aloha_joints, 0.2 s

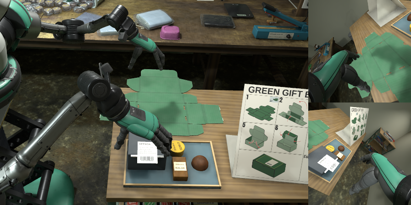R joints 70 66 -32 111 -113 92 -148, 527 -318 1053, 0 0 -100, 100 0 0, 96, tips 15 -12 123, 21 106 124, 4 106 125, -13 107 122, -28 104 102. L joints 64 38 -38 110 40 -97 42, 564 165 968, 0 0 -100, -100 0 0, 96, tips 15 12 123, 21 -106 124, 4 -106 125, -13 -107 122, -28 -104 102. Torso joints 204. Base. Camera 486 -854 1639, 9 76 -64, 100 -7 6
[1.109, 0.666, -0.665, 1.922, 0.703, -1.699, 0.740, 1.00, 0.015, 0.012, 0.123, 0.021, -0.106, 0.124, 0.004, -0.106, 0.125, -0.013, -0.107, 0.122, -0.028, -0.104, 0.102, 1.217, 1.155, -0.551, 1.938, -1.969, 1.600, -2.589, 1.00, 0.015, -0.012, 0.123, 0.021, 0.106, 0.124, 0.004, 0.106, 0.125, -0.013, 0.107, 0.122, -0.028, 0.104, 0.102, 0.204, 0.000, 0.000, 0.000]

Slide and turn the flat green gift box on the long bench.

[1.128, 0.577, -0.731, 1.817, 0.637, -1.646, 0.738, 1.00, 0.015, 0.012, 0.123, 0.021, -0.106, 0.124, 0.004, -0.106, 0.125, -0.013, -0.107, 0.122, -0.028, -0.104, 0.102, 1.215, 1.154, -0.552, 1.933, -1.970, 1.597, -2.592, 1.00, 0.015, -0.012, 0.123, 0.021, 0.106, 0.124, 0.004, 0.106, 0.125, -0.013, 0.107, 0.122, -0.028, 0.104, 0.102, 0.204, 0.000, 0.000, 0.000]
